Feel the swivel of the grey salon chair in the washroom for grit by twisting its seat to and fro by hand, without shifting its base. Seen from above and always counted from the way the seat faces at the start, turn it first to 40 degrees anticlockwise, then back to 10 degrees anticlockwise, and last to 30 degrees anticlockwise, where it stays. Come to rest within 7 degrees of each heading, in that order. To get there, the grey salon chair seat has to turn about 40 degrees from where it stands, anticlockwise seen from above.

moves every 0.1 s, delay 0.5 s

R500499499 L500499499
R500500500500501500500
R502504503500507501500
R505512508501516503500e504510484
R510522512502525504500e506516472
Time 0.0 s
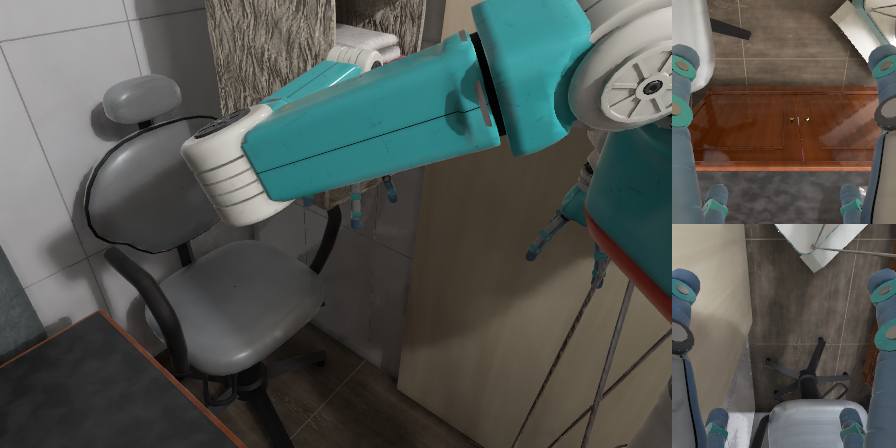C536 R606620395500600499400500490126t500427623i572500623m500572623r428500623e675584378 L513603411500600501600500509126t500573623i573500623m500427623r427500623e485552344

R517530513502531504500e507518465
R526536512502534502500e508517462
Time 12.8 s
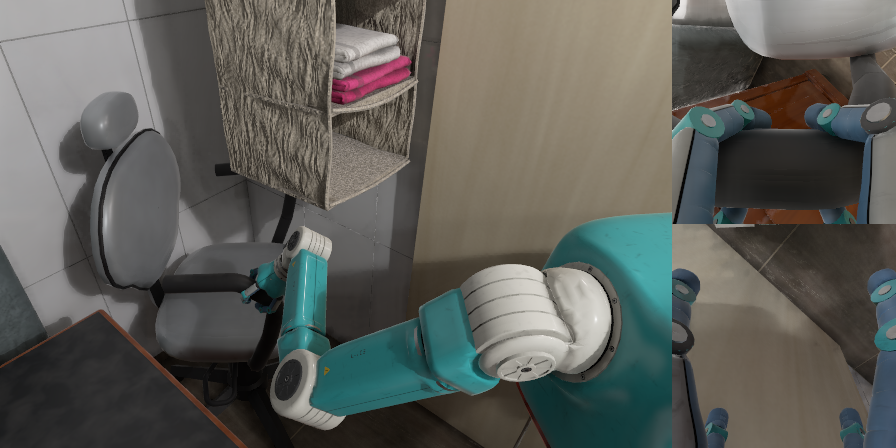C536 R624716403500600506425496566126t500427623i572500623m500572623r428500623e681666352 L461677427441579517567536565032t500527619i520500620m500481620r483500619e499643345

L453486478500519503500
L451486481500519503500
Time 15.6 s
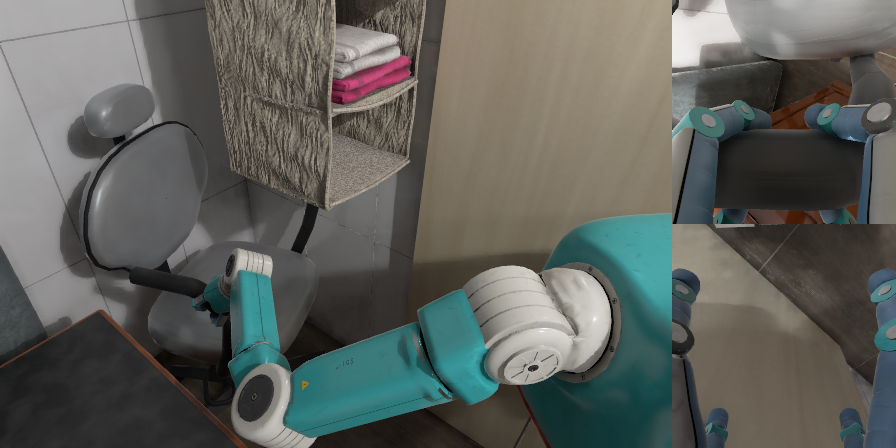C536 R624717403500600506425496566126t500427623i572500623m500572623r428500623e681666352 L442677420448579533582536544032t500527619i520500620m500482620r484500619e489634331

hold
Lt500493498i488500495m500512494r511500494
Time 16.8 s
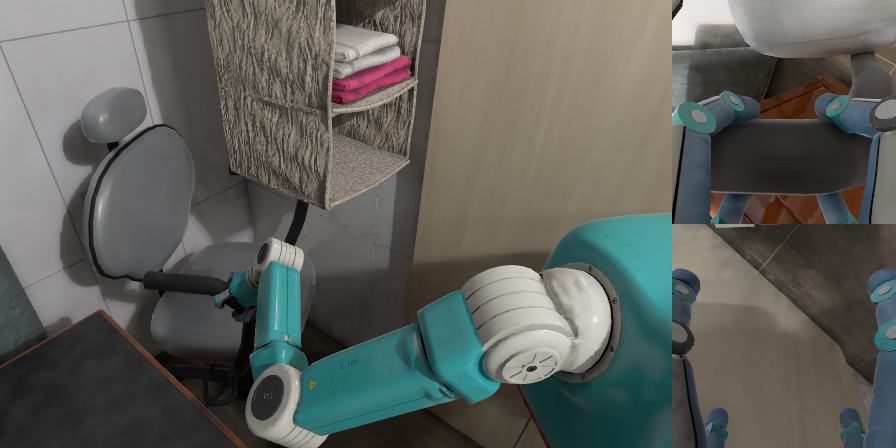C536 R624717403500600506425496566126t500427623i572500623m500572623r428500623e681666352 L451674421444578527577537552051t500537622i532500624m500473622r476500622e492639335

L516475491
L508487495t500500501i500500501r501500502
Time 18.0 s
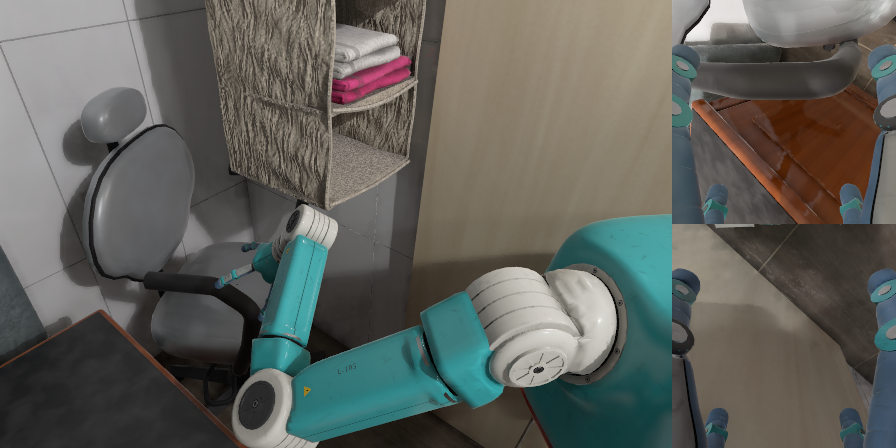C536 R625716402499600506425495566126t500427623i572500623m500572623r428500623e681666352 L466651413443577528577538552126t500572623i573500623m500427623r427500623e489634330

hold
hold
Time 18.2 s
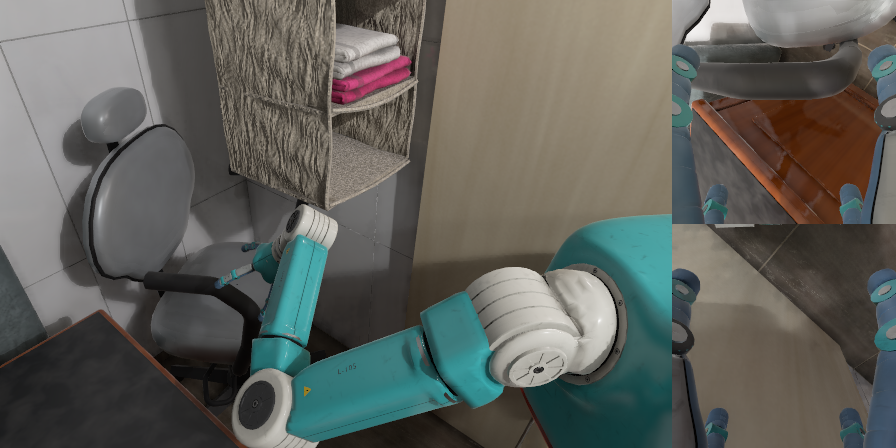C536 R625716402499600506425495566126t500427623i572500623m500572623r428500623e681666352 L466651413443577528577538552126t500572623i573500623m500427623r427500623e489634330

hold
hold
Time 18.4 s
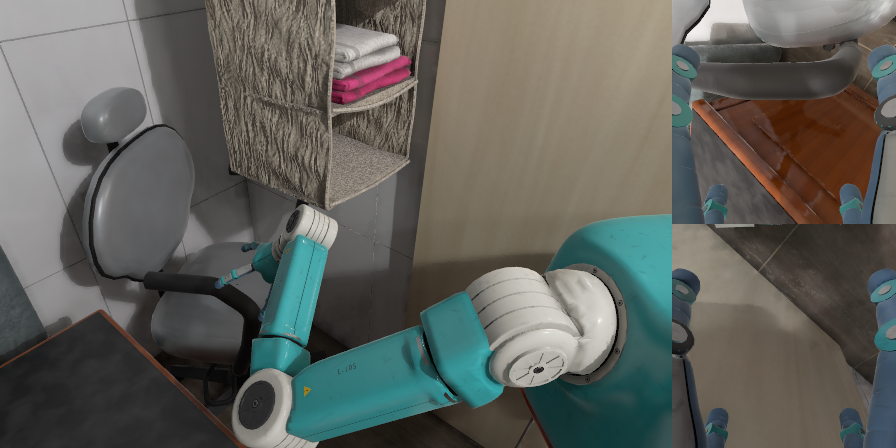C536 R625716402499600506425495566126t500427623i572500623m500572623r428500623e681666352 L466651413443577528577538552126t500572623i573500623m500427623r427500623e489634330

hold
hold
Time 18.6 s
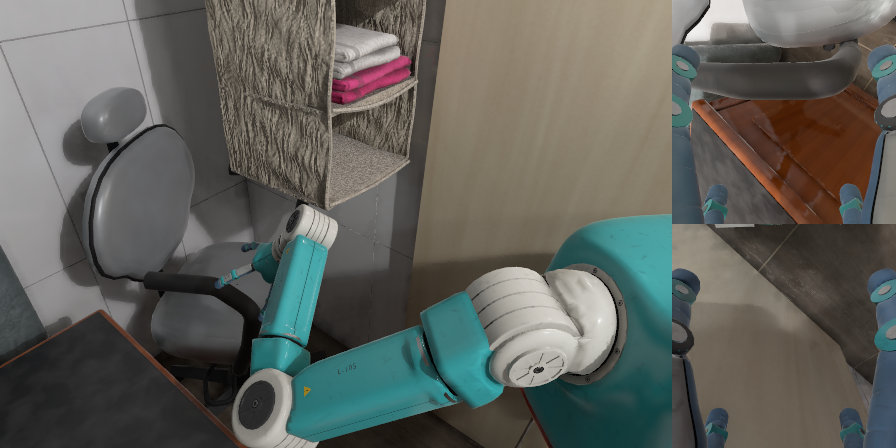C536 R625716402499600506425495566126t500427623i572500623m500572623r428500623e681666352 L466651413443577528577538552126t500572623i573500623m500427623r427500623e489634330

hold
hold
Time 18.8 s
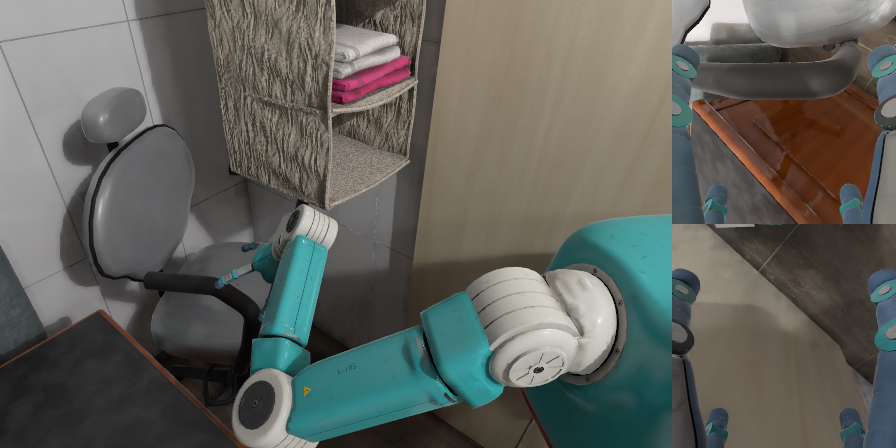C536 R625716402499600506425495566126t500427623i572500623m500572623r428500623e681666352 L466651413443577528577538552126t500572623i573500623m500427623r427500623e489634330

hold
hold
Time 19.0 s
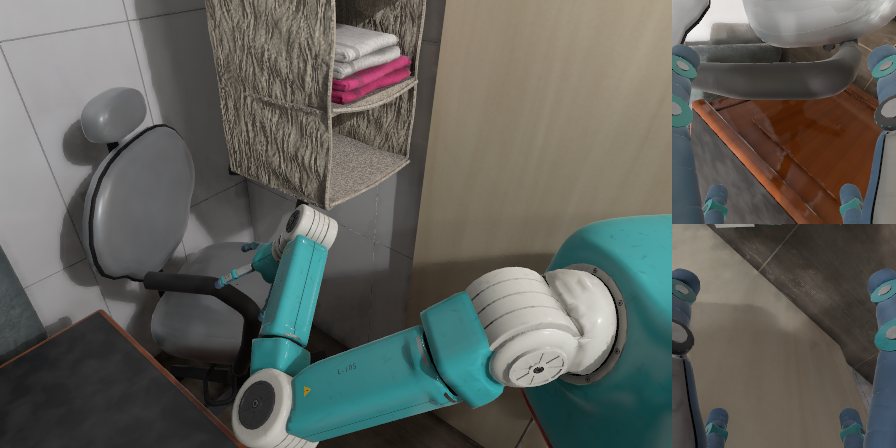C536 R625716402499600506425495566126t500427623i572500623m500572623r428500623e681666352 L466651413443577528577538552126t500572623i573500623m500427623r427500623e489634330

hold
hold
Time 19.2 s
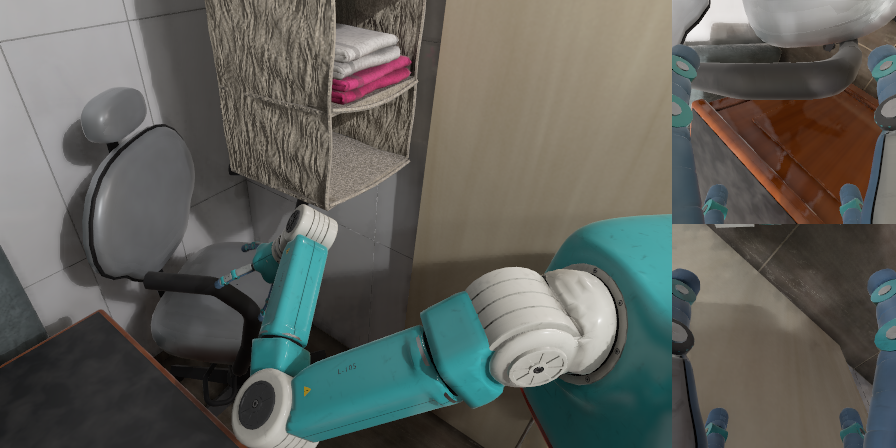C536 R625716402499600506425495566126t500427623i572500623m500572623r428500623e681666352 L466651413443577528577538552126t500572623i573500623m500427623r427500623e489634330

done
